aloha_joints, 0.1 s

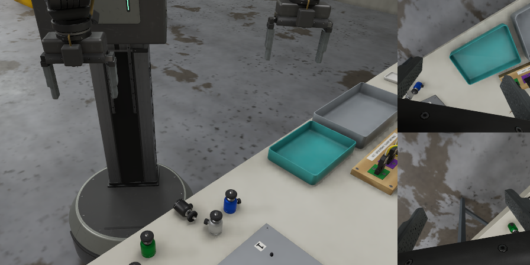R joints 136 -9 -130 103 -34 35 -157, 457 12 218, 0 0 -100, 0 100 0, 110. L joints -4 120 10 127 -70 25 132, 353 480 250, 7 -3 -100, 9 100 -3, 110. Torso joints 690. Camera 1117 202 576, -81 6 -58, 6 100 2
[-0.063, 2.100, 0.167, 2.224, -1.218, 0.444, 2.302, 1.00, 2.379, -0.158, -2.276, 1.794, -0.587, 0.617, -2.739, 1.00, 0.690]

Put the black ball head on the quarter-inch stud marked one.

[0.050, 2.032, 0.058, 2.231, -1.219, 0.394, 2.166, 1.00, 2.378, -0.159, -2.277, 1.794, -0.587, 0.615, -2.738, 1.00, 0.691]
